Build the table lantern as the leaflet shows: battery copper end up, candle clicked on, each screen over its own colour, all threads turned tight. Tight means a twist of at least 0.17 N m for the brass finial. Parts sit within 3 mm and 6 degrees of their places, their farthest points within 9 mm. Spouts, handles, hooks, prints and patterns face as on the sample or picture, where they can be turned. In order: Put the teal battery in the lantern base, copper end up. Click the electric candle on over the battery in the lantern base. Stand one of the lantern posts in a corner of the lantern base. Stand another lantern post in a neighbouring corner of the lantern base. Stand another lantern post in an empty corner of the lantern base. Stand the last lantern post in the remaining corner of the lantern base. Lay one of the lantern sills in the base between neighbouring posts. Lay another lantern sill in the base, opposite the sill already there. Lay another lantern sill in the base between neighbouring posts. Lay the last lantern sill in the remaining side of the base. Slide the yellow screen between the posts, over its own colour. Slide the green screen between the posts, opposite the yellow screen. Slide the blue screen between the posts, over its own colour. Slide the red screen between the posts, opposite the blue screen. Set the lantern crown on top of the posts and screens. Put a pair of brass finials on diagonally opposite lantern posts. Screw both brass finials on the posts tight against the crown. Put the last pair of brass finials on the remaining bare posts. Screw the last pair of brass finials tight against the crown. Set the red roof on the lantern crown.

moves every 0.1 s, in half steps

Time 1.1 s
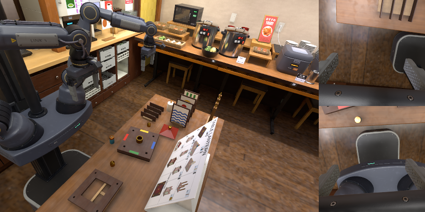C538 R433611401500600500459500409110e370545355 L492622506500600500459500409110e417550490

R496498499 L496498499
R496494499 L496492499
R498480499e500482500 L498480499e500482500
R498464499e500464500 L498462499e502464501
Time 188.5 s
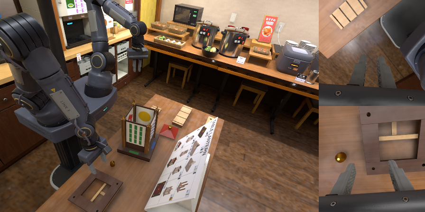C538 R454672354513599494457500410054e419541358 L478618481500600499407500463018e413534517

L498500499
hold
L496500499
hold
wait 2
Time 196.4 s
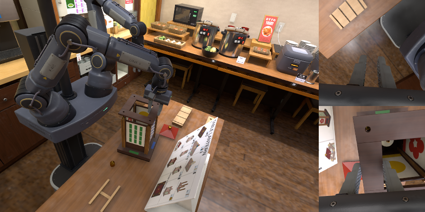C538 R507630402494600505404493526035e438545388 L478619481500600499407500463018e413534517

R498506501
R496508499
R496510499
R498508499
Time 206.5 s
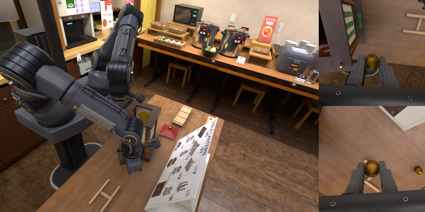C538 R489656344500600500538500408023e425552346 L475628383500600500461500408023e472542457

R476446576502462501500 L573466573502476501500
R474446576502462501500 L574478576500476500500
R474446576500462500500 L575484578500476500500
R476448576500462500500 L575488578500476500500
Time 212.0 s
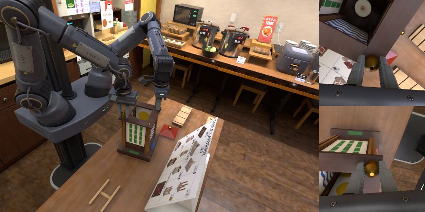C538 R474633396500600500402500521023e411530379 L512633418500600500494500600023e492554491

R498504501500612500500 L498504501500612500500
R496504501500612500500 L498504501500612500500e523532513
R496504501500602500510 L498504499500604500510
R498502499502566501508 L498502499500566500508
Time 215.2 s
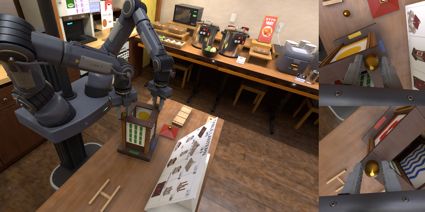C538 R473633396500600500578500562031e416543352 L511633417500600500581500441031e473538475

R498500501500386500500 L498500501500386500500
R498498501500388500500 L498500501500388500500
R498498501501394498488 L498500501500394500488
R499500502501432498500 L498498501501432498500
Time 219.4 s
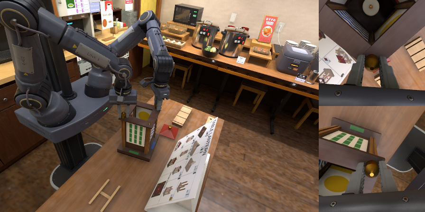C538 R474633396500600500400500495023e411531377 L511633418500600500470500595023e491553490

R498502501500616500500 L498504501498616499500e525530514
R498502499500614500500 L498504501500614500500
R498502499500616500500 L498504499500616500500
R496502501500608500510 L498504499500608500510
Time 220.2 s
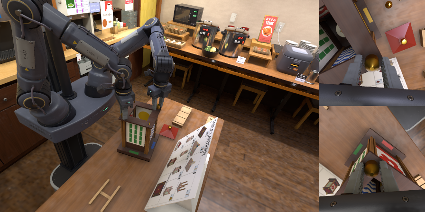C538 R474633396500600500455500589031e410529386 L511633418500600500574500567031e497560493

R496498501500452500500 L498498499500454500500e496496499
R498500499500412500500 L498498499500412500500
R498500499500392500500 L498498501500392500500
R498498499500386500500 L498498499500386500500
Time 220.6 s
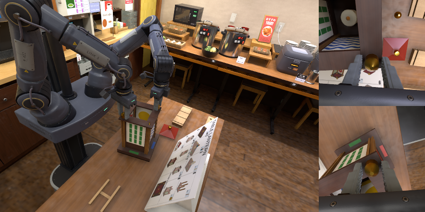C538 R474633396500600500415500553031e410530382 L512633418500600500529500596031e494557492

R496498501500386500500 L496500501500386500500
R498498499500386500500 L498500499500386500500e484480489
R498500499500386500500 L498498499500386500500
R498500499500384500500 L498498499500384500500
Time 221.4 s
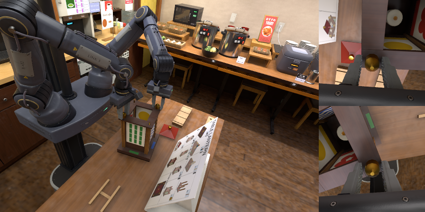C538 R474633396500600500455500410031e412533370 L512633418500600500402500520031e485547487

R498498501500386500500 L498498501502386501500e487488486
R498500501500384500500 L498498501500384500500
R498500501500388500500 L498500501500388500500
R498500501500388500500 L498500499500388500500
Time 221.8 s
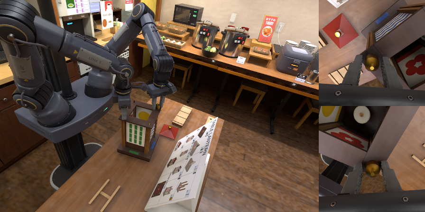C538 R473633396500600500537500407031e413535365 L511633418500600500420500440031e482544483

R498498499500388500500 L498498499500388500500
R498498499500386500500 L498498499500386500500
R498500499500388500500 L498498501500388500500
R498500501500386500500 L498498501500386500500e487492486
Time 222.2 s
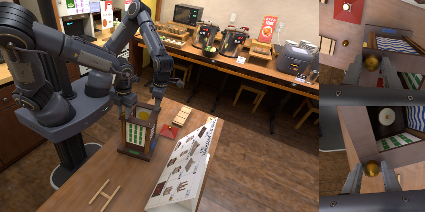C538 R473633396500600500593500464031e414538360 L511633418500600500490500401031e478541480

R498498501500384500500 L498498501500384500500
R498498499501384498500 L498500499500384500500
R498500499501386498500 L498498499500386500500
R498500501500388500500 L498498501500388500500
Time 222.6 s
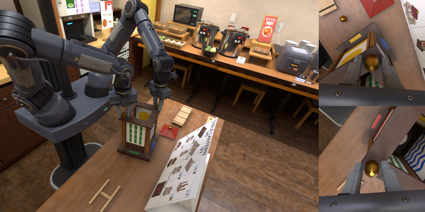C538 R473633396500600500589500545031e415541355 L511633418500600500567500426031e474539477

R498500501500384500500 L498498501500384500500
R498498501500388500500e513526468 L498500501500388500500
R498500501500388500500 L498500499500388500500
R500500500500392500488 L498500501502392501488e489496482
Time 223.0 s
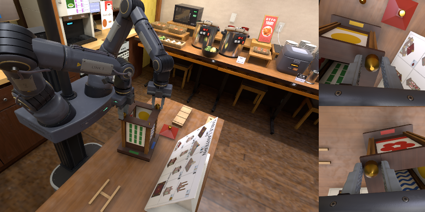C538 R473633396500600500525500597031e418546348 L511633418500600500600500501031e470536472

R498498499501434498500 L498498501500434500500
R498498501501474498500 L499498502500474500500
hold
hold
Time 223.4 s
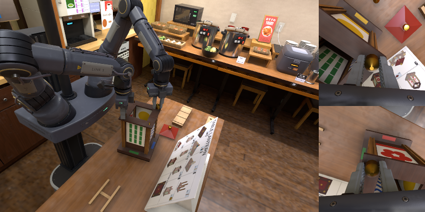C538 R473633396500600500495500600023e418548346 L511633418500600500595500531023e469536471

hold
R498500501500500500495
L498498501501500498495
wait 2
L499500502500500500500
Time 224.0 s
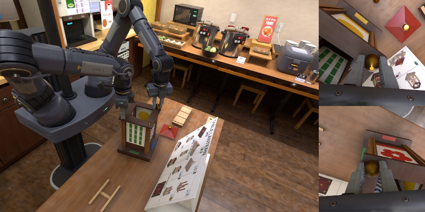C538 R473633396500600500495500600023e418548346 L511633418500600500595500531023e469536471

hold
hold
hold
R498502499 L498502499
R498504499500508500500 L498506499500508500500
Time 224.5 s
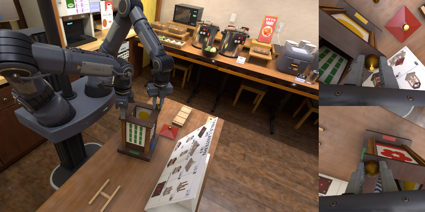C538 R473633396500600500495500600023e418548346 L511633418500600500595500530023e469536471

R498504501499546502500 L498506501500546500500
R499504502499588502500 L498506501500588500500
R499504502500610500500 L498506501500610500500
R498504499500616500500 L498506501500616500500
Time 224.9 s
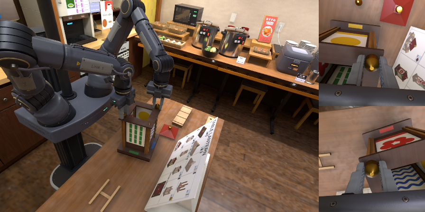C538 R473633396500600500555500584023e417544350 L511633417500600500595500469023e471537473

R498504499500614500500 L498506501500614500500
R498504501500616500500 L498506501500616500500
R498504501500618500500 L498506501500618500500e525514522
R498504501500614500500 L498506501500614500500
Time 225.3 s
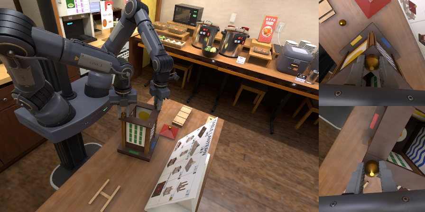C538 R473633396501600500599499515023e415540356 L511633417500600500540500408023e475539477

R498504499500614500500 L498506501500614500500
R498504499500616500500 L498506501500614500500
R498504501502616501500 L498506501500616500500
R498504501502614501500 L498506501500616500500
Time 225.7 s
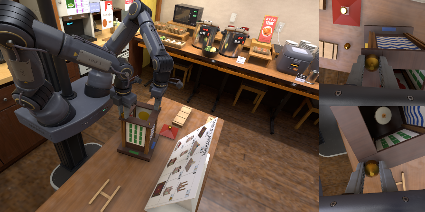C538 R474633396501600500578500437023e414537362 L511633418500600500459500409023e479542481

R498504501499614502500 L498506501500616500500
R496504501499616502500 L498506501500614500500e527520516
R498504501500616500500 L498506501500614500500
R498504499500618500500 L498506501500616500500
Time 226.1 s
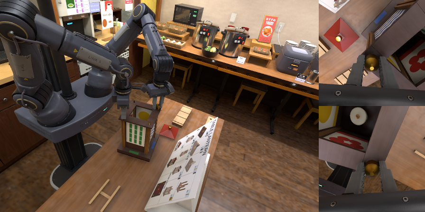C538 R474633396500600500506500400023e413534367 L511633418500600500405500469023e483545485

R498504499502616501500 L498506501500616500500
R498504499502616501500e497496518 L498506501500618500500
R498504501500616500500 L498506501500618500500
R498504501500614500500 L498504501500614500500
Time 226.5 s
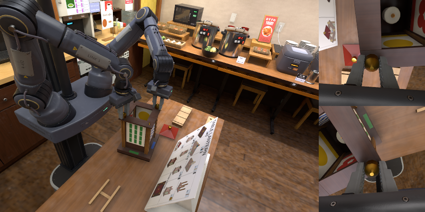C538 R474633396500600500430500429023e412533372 L511633418500600500413500550023e487549487

R498504501500616500500 L498504501500614500500e525526514
R496502501500616500500 L498504499500614500500
R496502501500616500500 L498504499500616500500
R498502501500614500500 L498504501500616500500
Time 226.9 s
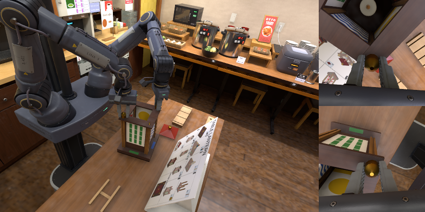C538 R473633396500600500400500504023e411531377 L512633418500600500478500598023e491553490

R498502501500614500500 L498504501500616500500
R498502501500616500500 L498504501500616500500e525532514
R498502499502616501500 L498504501500616500500
R498502499502608501510 L498504501500608500510
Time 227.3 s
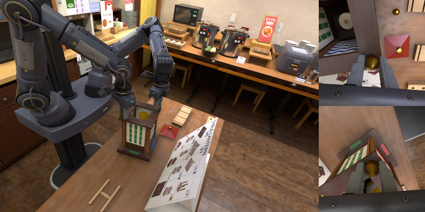C538 R474633396500600500436500577023e410530383 L512633418500600500558500582023e496559493

R498500501500568500508 L498502499500568500508
R498500501500528500500 L498500499500528500500
hold
R496498499500492500500 L496496501500492500500
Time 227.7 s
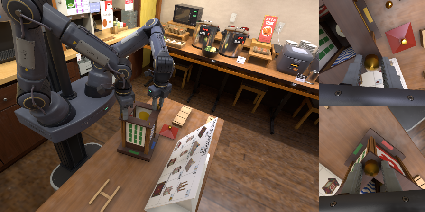C538 R474633396500600500453500589031e410529386 L512634418500600500573500568031e497561493

R498498501500452500500 L496498501500452500500
R498498501500410500500 L498498499500412500500e487482494
R498500499500390500500 L498498499500392500500
R498500499500388500500 L498498499500388500500
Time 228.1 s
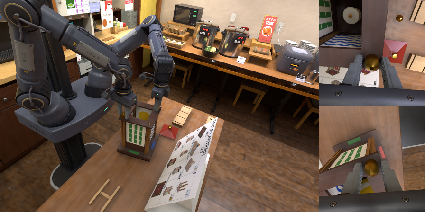C538 R474633396500600500410500543031e410530382 L512634418500600500519500598031e495557492

R498498499500386500500 L496498501501384498500
R498498499500386500500 L496498499501384498500e483478487
R498500499500386500500 L498498499500384500500
R498500501500388500500 L500500500500388500500
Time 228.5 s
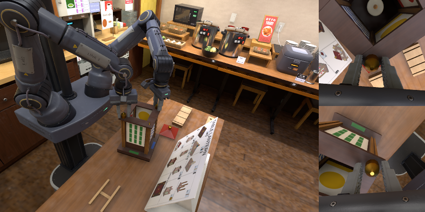C538 R474633396500600500407500463031e411531376 L512633418500600500439500580031e490552490

R498500501500384500500 L498500501500386500500
R496498499500386500500 L496498501500386500500
R496500499500386500500 L498498499500386500500
R498500501500386500500e507512469 L498498499500388500500e487486486
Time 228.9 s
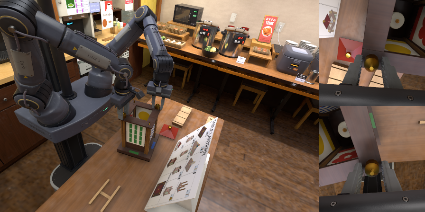C538 R473633396500600500466500406031e412533371 L511634418500600500400500509031e486547486

R498500501500386500500 L498498499500386500500
R498498499500386500500 L498500501500384500500
R498498499500388500500 L498500501500388500500
R498500501500388500500 L498498501500388500500
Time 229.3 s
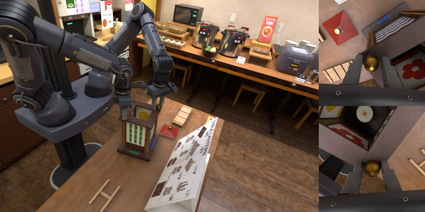C538 R473633396500600500547500412031e413535365 L511634418500600500427500432031e482544483

R499500502500384500500 L498498499500384500500
R498500501500386500500 L498498499500386500500e487490486
R498498499500386500500 L498498499500386500500
R498498499500388500500 L498498501500388500500
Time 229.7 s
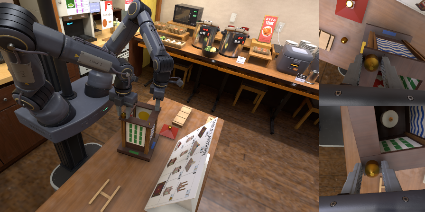C538 R473633396500600500597500476031e414538360 L511633418500600500502500400031e478541480

R498500501500386500500 L498498501500386500500
R498500501500386500500 L498500501500386500500
R498500499501384498500 L498500501500386500500
R498498499501386498500 L498498501500386500500
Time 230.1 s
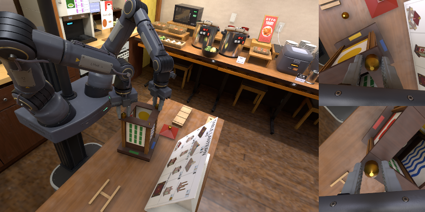C538 R474633396500600500583500556031e416541355 L511634418500600500575500434031e474538476

R498498501500388500500 L498498499500386500500e488494484
R498500501500394500488 L498498499500394500488
R499500502500432500500 L499500502500432500500
R498498501500472500500
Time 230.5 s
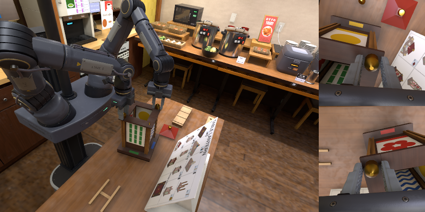C538 R473633396500600500536500593031e417545350 L512634418500600500599500490024e471537474

R498498501 L498498501500496500500
hold
hold
R498500501500500500494 L498498501500500500495
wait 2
R498502499 L498502501
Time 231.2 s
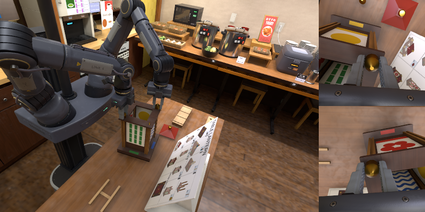C538 R473633396500600500535500594023e417545350 L512634418500600500600500490023e471537474

R498504499500508500500 L498506501500508500500
R498504499500544500500e503498505 L498506501500544500500
R499504502500582500500 L498506501500582500500
R499504502500604500500 L498506501500602500500
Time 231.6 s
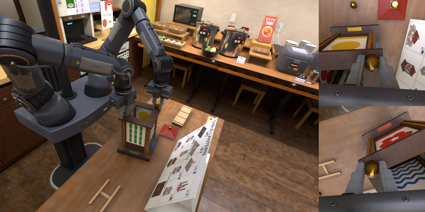C538 R474633396500600501569500573023e417543351 L511634418500600500588500453023e473537475

R498504501500608500500 L498506501500606500500
R498504499500606500500 L499506502500608500500
R498504499499606502500 L499506502500608500500
R498504499499610502500 L498506501500608500500e524516517
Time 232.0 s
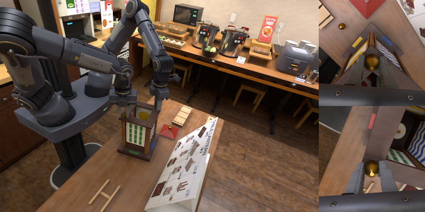C538 R474633396500600500600500504023e415539357 L511634418500600500529500404023e476539478

R498504501500608500500 L498506501500606500500
R496504501500608500500 L498506501500608500500
R496504501500606500500 L498506501500608500500
R498504499499608502500 L498506501500608500500
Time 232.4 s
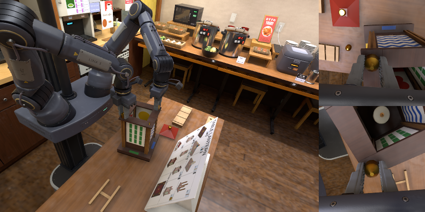C538 R473633396501600500574499432023e414536362 L511634418500600500453500412023e480542481

R498504499501608502500 L498506501500606500500
R498504501502608501500 L498506499500608500500
R496504501500608500500 L498506499500608500500e525522515
R496504501500608500500 L499506502500610500500
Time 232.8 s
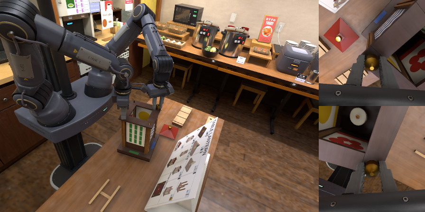C538 R474633396500600500505500400023e413534367 L511634417500600500405500469023e483545484

R498504501500610500500 L499506502500610500500
R498504501502608501500 L498506501500608500500
R498504499502606501500 L498504501500606500500
R498504501502608501500 L498504501500608500500
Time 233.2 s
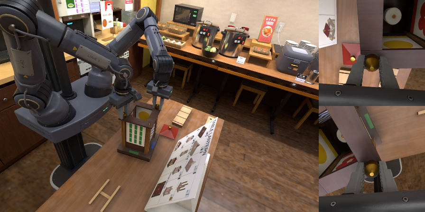C538 R474633396500600500434500425023e412532372 L511634418500600500411500545023e487548487

R498504501500608500500 L498504501500608500500e523526513
R496504501500610500500 L498504501500610500500
R496502501500608500500 L498504501500608500500
R498502501502608501500e503496518 L498504499500608500500
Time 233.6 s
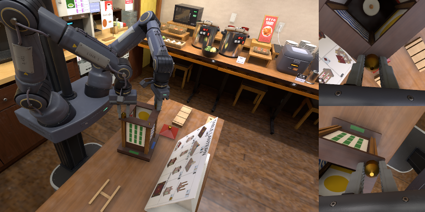C538 R474633396501600500400501494023e411531377 L511634418500600500468500595023e491553490

R498502499502608501500 L498504499500608500500
R498502499502608501500 L498504501500608500500
R496502501499610502500 L498504501500610500500e523532513
R496502501499610502500 L498504501500608500500
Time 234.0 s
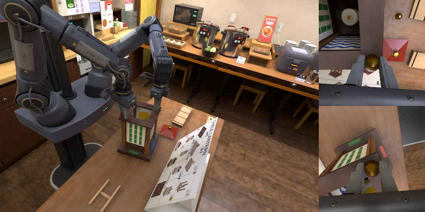C538 R474634396500600500425500566023e411530382 L511634418500600500545500589023e495558492

R498502501500602500510 L498504501500600500510
R498500501500564500508 L498500499500564500508
R498496501 L498496499500526500500
R498496499
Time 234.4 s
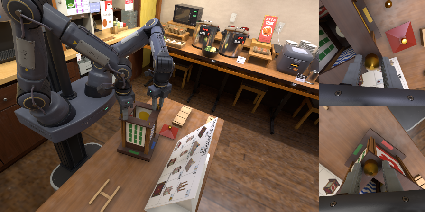C538 R474633396500600500455500589033e410529386 L512634418500600500575500566031e497561493

R498498499500494500500 L498496501500492500500
R498500499500454500500 L498498501500452500500
R498500499500410500500 L498498499500412500500e488482492
R496498499500390500500 L496498499500392500500
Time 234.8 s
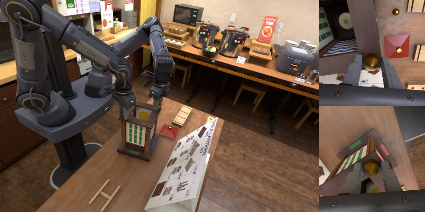C538 R474633396500600500422500562031e410530383 L512633418500600500541500591031e496559493

R496498499500386500500 L496500499500386500500
R498498501500386500500 L498498501500386500500
R498500501500388500500 L498498499500388500500e484480489
R498500499500388500500 L498498499500388500500
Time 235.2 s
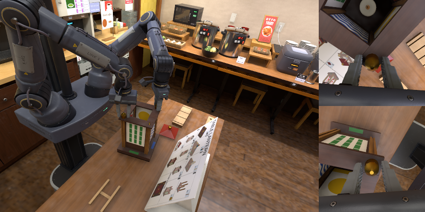C538 R473633396500600500401500484031e411531377 L511633418500600500460500591031e491553490

R498500499502388501500 L498500499500386500500
R498498499502386501500 L498498501500386500500
R498498501500386500500 L498498501500386500500
R498500501500388500500 L498498501500386500500e485486485
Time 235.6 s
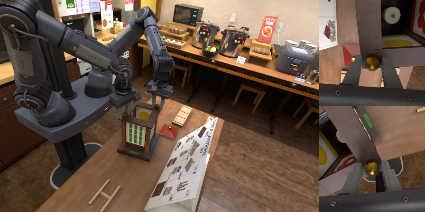C538 R473633396500600500446500416031e412532372 L511633418500600499405500530031e487548488

R498500501500388500500 L498500499502388501500
R498500499501388498500 L498500499502388501500
R498498499501388498500 L498498499500388500500
R498498499500386500500 L498498501500386500500
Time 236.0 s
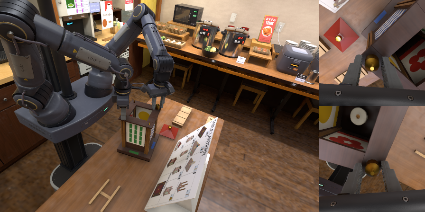C538 R474633396500600500526500403031e412534367 L511633418500600500413500450031e483545484

R498500501500386500500 L498498501500386500500
R498500501500386500500 L498498499500386500500
R498500499500386500500 L498500501500386500500e487490486
R498498499500388500500 L498500501500388500500
